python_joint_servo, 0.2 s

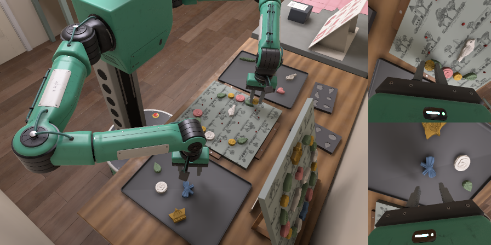R joints 87 57 -96 107 -94 83 -74, 559 -310 52, 0 1 -100, -84 -55 0, 49. L joints 96 31 -108 97 93 -75 -2, 597 127 53, 0 0 -100, -91 -40 0, 27. Torso joints 615. Base. Camera 778 -652 810, -37 52 -77, 82 58 0
right.servo_j([1.517, 1.001, -1.667, 1.861, -1.637, 1.440, -1.286])
right.gripper.move(0.049)
left.servo_j([1.681, 0.548, -1.881, 1.695, 1.631, -1.306, -0.029])
left.gripper.move(0.027)
torso.move(0.615)
base.move(0.000, 0.000, 0.000)

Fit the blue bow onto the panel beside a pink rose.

right.servo_j([1.502, 1.026, -1.664, 1.789, -1.645, 1.428, -1.352])
left.servo_j([1.668, 0.501, -1.872, 1.635, 1.640, -1.310, 0.027])
left.gripper.move(0.000)
